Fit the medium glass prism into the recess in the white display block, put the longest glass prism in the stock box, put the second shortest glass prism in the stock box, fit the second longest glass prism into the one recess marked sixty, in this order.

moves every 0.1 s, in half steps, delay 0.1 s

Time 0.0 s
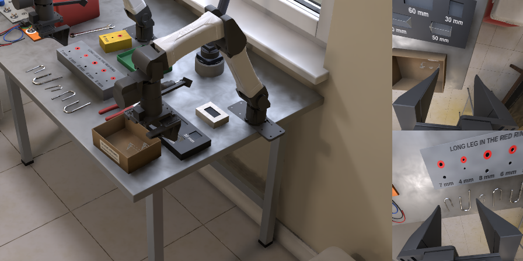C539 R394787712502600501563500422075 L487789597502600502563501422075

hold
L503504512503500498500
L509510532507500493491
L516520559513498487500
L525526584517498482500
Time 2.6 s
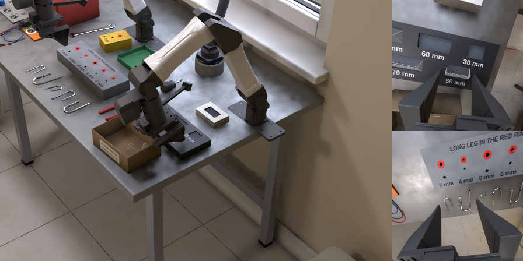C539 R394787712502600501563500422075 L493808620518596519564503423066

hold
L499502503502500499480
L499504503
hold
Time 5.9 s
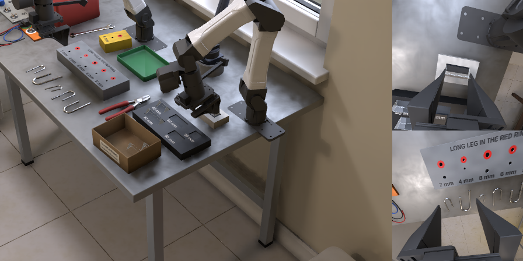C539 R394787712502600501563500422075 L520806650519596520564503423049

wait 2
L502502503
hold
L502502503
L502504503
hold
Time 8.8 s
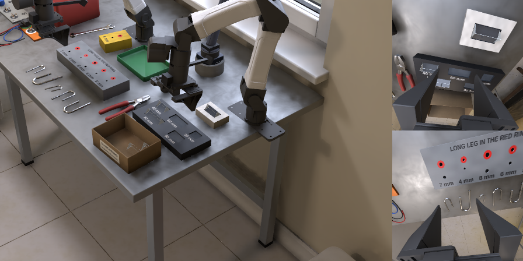C539 R394787712502600501563500422075 L495799644484598490563503422075

L417494482476500530500
L423498483478502528500
L438506488482502524500
L458518494488500515500
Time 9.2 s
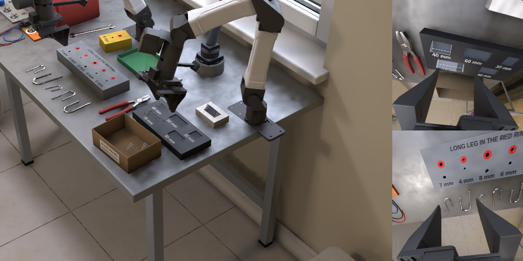C539 R394787712502600501563500422075 L480798641466591476562503422075

L480524499493500507500
L493520500
L500512500498500501500
L500508500
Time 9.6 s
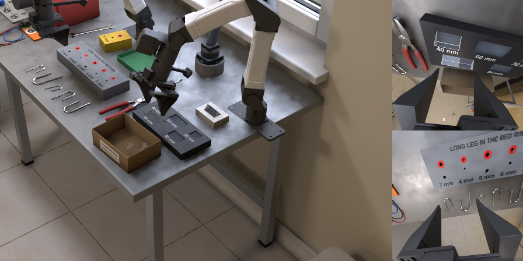C539 R394787712502600501563500422075 L476801641461588473562503421075

hold
L500502500
hold
L500504500
L499510503
L499518503
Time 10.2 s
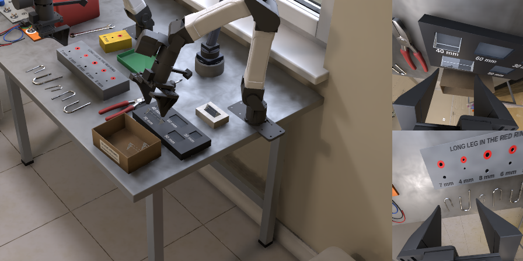C539 R394787712502600501563500422075 L476802641461588473562503421075

L501524502
L503526501
L500522500
L500518500
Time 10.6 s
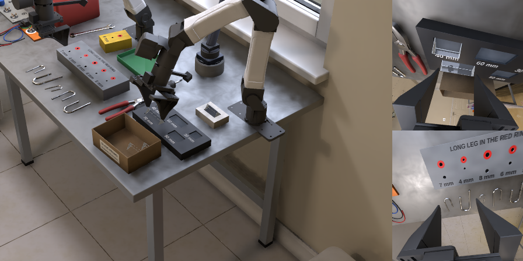C539 R394787712502600501563500422075 L476806641461588473562503421075

L500512500
hold
L500504500
L500504500498498501491
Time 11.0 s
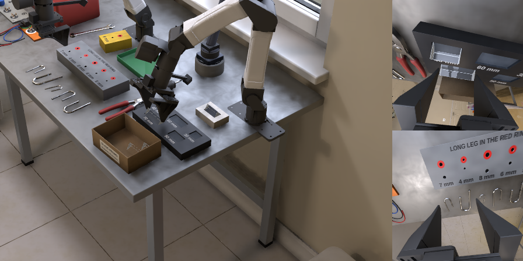C539 R394787712502600501563500422075 L476807641461588473562503421075

hold
hold
L500504500500500500500
L500504500500500500495
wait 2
L500476500
L496450493500498500500
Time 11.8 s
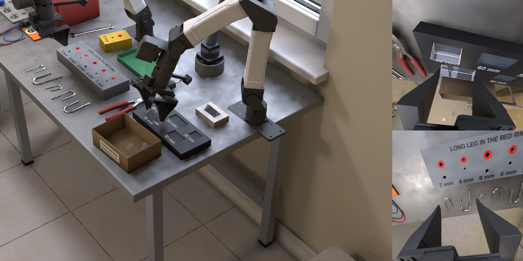C539 R394787712502600501563500422075 L476807641461588472562503422069

L478428476
L457424451499496503500
L439442423500494504500
L431470407499494503500
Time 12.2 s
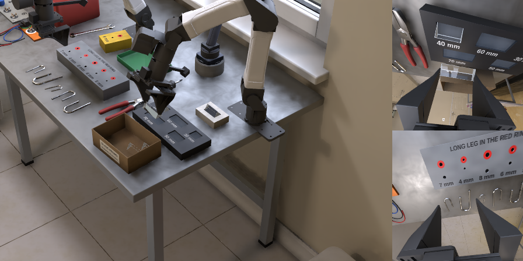C539 R394787712502600501563500422075 L471796635462588471563503423069

L429490400500494500500
L429494403500496500500
L431496411499496503500
L439502423499496503500
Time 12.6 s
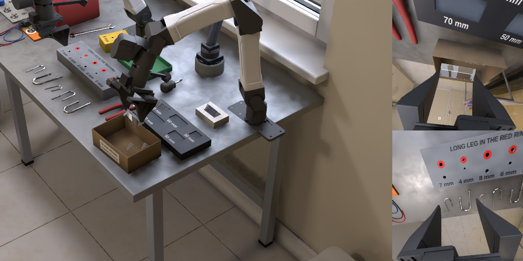C539 R394787712502600501563500422075 L459793618462588470566503425069

L453512442
L469516463500498500500
L484514479
L491508489
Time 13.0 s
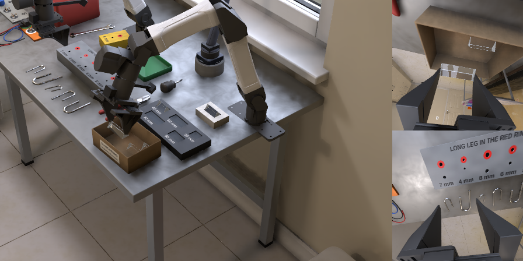C539 R394787712502600501563500422075 L452796608463588470567503426069

L491502494
hold
hold
hold
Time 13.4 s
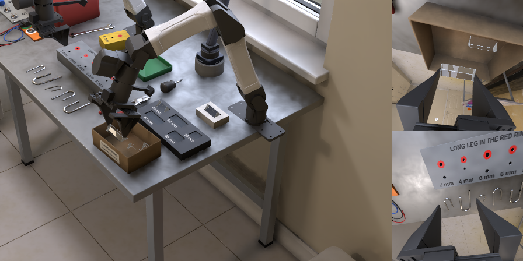C539 R394787712502600501563500422075 L451797607463588469568503426069

L497514495499500503500
L498530494
L501550494
L501556494499500503500
L501554497
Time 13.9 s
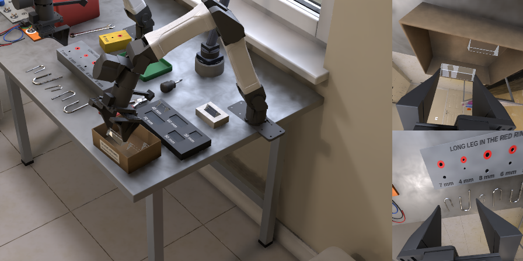C539 R394787712502600501563500422075 L451803607462587469568503427069

L497546499
L497534499
L498522497
L499514498
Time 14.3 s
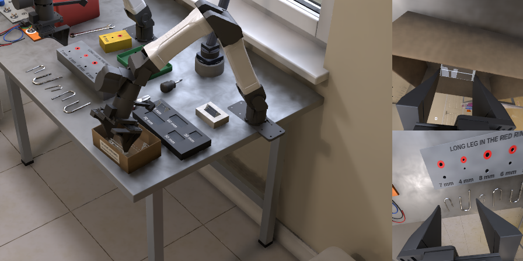C539 R394787712502600501563500422075 L451810607462587469568504427069

L497510499
hold
hold
L500500500
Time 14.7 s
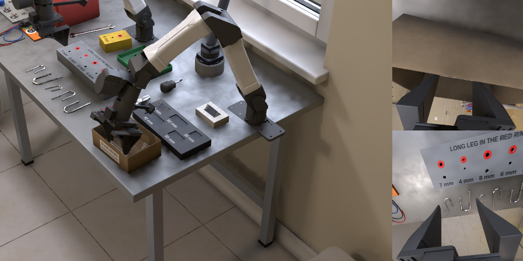C539 R394787712502600501563500422075 L451811606461587469568504427069

hold
hold
hold
L500502500500500500510
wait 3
L500500500
L501482502502500499500
L501460502504502495500
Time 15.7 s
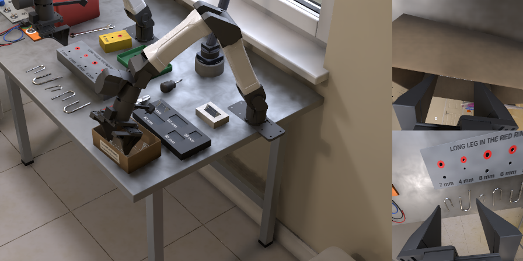C539 R394787712502600501563500422075 L451811606461587469568504427075

L507434515507502493500
L514418529508504490500
L534428554511502488500
L550450582514504484481
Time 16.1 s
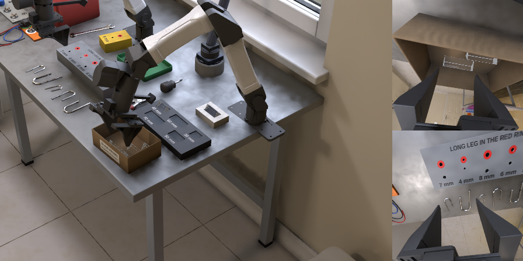C539 R394787712502600501563500422075 L453800610467590473567503426075

L565472601515504483500
L567486602515504483500
L570492602515504483500
L568492599514504481500
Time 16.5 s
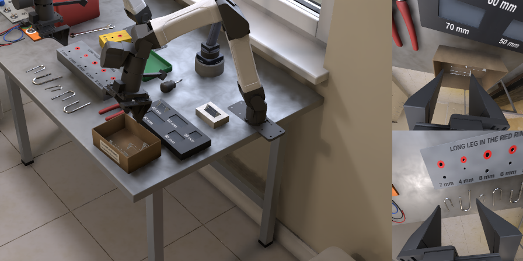C539 R394787712502600501563500422075 L464796628476596483565503424056

L565492598514502481500
L562494593515502483500
L556508580514502484500
L549522561511502488500
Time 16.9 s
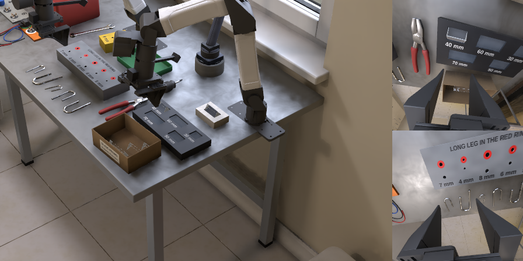C539 R394787712502600501563500422075 L476795646487599493564503423056

L533534541508502490500
L518536524506502494500
L505526511
L503518505502500499500
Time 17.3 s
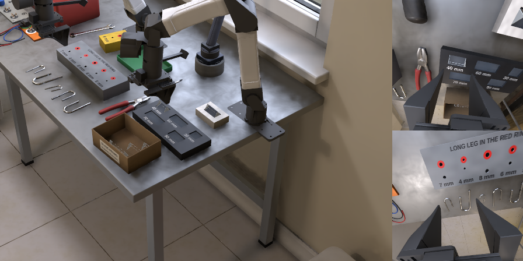C539 R394787712502600501563500422075 L481801653492600498563503423056

hold
hold
hold
L503510508
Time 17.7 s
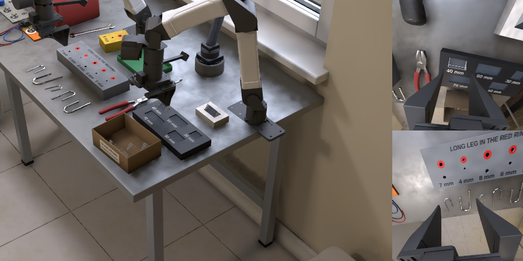C539 R394787712502600501563500422075 L481802653492600498563503423056

L505518511
L505526511
L504530507
L502526503
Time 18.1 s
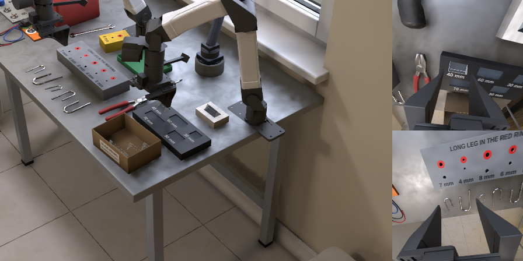C539 R394787712502600501563500422075 L482805654492600498563503423056

L502520503
hold
L502508503
hold
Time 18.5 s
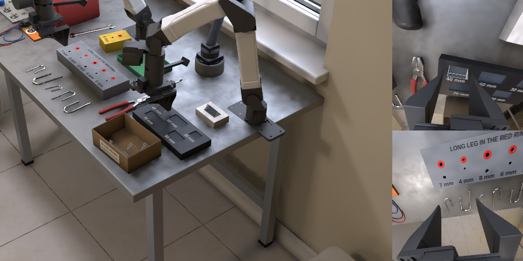C539 R394787712502600501563500422075 L482807654492600498563503423056

L502506503502500499480
hold
L502506503
hold
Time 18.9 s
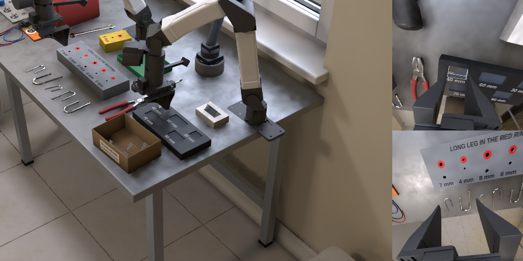C539 R394787712502600501563500422075 L482808654492600498563503423039

hold
L502504503499500498496
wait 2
L499484498502500499500
L494466490
L476454473
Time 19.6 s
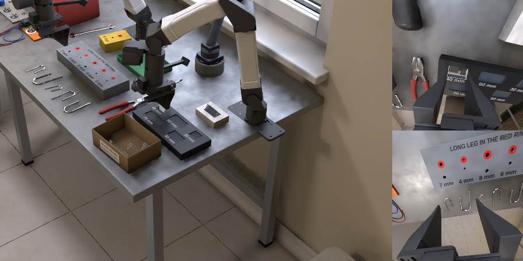C539 R394787712502600501563500422075 L482805654493600498563503423039

L454456451501496502500
L440460432
L433464422500496500500
L434468416500496500500
